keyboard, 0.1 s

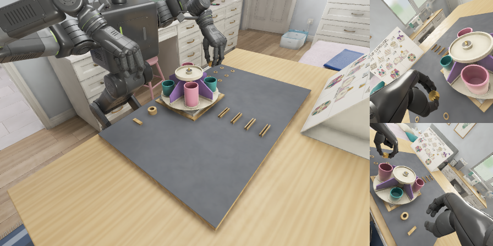R -172 270 539, 0 100 0, 96 0 -28, 15, tips 15 32 124, 24 62 125, 7 62 126, -10 41 66, -21 39 59. L 95 353 783, 0 100 0, -60 0 80, 21, tips 15 -27 124, 23 -62 126, 6 -63 125, -10 -40 60, -21 -40 55. Base. Camera 1341, -3 66 75, 100 5 0

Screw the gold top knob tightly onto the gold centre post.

L> a12 r12 s16 q4 x15
